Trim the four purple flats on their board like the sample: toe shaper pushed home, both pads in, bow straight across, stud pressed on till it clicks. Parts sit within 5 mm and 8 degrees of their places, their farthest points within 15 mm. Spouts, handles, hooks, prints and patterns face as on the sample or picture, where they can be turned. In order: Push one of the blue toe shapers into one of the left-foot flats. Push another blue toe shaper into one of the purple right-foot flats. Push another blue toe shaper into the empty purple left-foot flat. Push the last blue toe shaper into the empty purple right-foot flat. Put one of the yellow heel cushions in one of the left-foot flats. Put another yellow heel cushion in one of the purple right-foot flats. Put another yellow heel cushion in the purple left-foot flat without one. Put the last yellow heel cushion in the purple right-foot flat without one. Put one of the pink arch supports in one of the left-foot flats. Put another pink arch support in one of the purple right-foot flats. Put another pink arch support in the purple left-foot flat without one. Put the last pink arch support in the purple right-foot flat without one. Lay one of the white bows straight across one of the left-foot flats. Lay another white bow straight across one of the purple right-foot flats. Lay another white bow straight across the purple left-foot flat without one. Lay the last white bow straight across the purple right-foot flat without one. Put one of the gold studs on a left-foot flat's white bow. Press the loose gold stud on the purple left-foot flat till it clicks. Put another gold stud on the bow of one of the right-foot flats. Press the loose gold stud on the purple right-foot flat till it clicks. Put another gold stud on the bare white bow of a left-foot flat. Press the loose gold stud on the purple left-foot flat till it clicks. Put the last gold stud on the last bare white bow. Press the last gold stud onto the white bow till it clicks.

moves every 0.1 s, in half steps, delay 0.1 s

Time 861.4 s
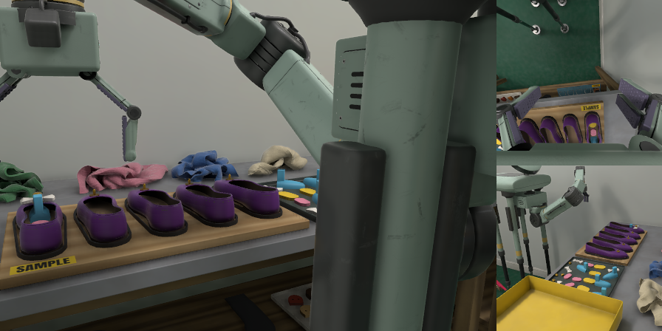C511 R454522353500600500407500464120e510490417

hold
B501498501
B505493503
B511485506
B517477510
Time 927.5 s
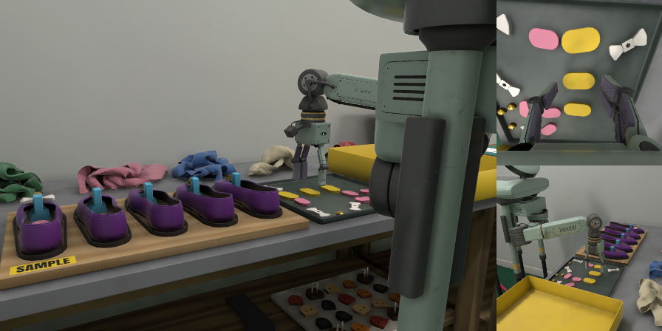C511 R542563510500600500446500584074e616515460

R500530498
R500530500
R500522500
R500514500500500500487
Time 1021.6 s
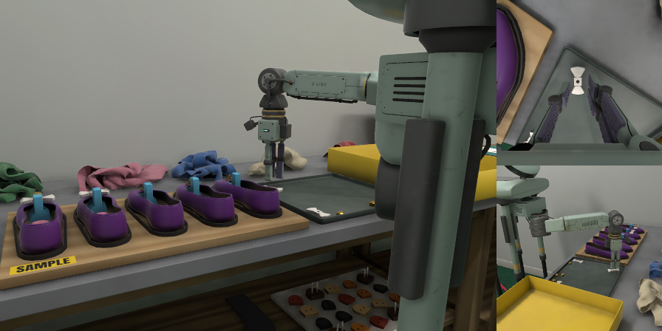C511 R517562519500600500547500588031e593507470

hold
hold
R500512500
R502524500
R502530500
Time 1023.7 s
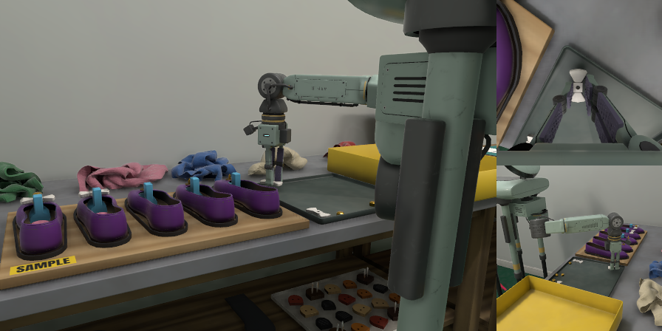C511 R515561517500600500543500590020e591506470

R425432453500466500500
R415444446498462500500
R410456442498460500500
R404474439500460500500
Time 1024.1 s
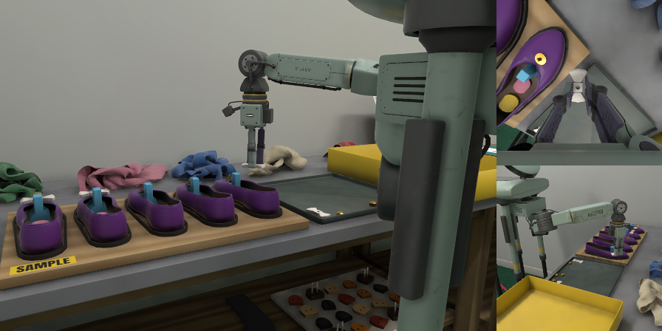C511 R499549508500600500520500598020e579501471

R402486437500460500500
R400492437500460500500
R402492437500462500500
R401492435500462502500
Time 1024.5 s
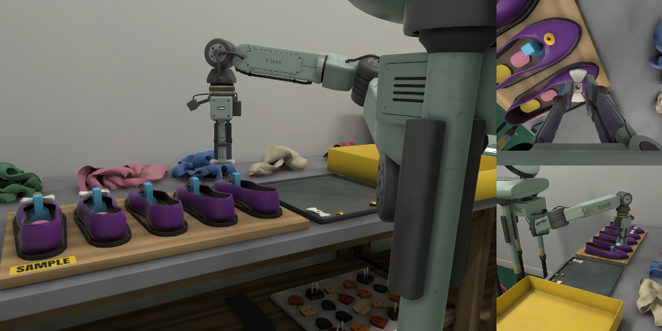C511 R479546495501600500491500600020e563500473

R404494437500462502500
R404494439500462502500
R406496441500464500500
R423504449500470500500
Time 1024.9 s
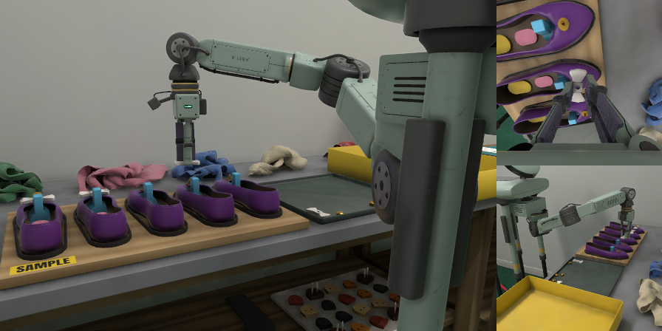C511 R459544482500600500465500594020e544501471

R446514465500478502500
R472526483500486502500
R491532495
R500524500
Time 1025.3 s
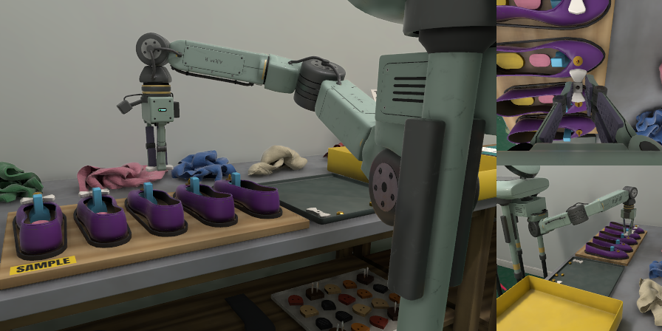C511 R449548475500600500452500588020e538503470

hold
hold
hold
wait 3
R491502495
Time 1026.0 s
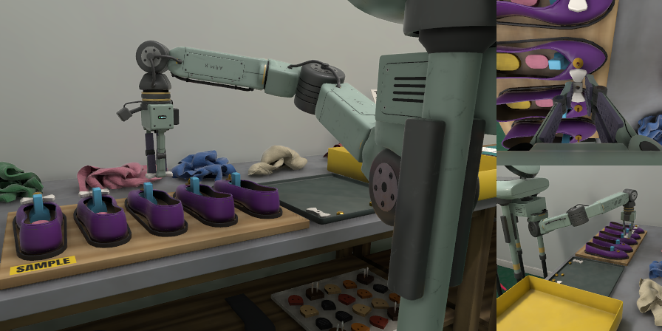C511 R449550475500600500452500588020e538504471

R481504490
R472506485500498500500
R470506483
R472508485
